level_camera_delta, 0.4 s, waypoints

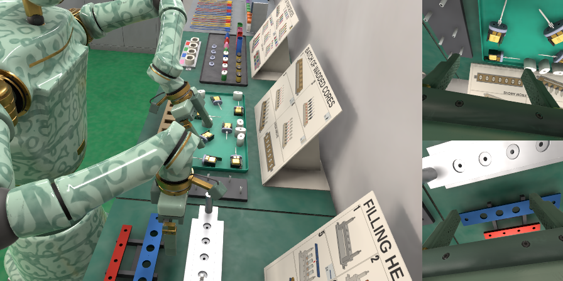R -44 578 464, 0 100 0, -6 0 -100, 110. L 11 566 784, 52 85 -11, 20 0 98, 98. Base. Camera 678, 3 60 80, 100 -5 0

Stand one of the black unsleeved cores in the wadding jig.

R500500500 L499549500499500501448 B500500500
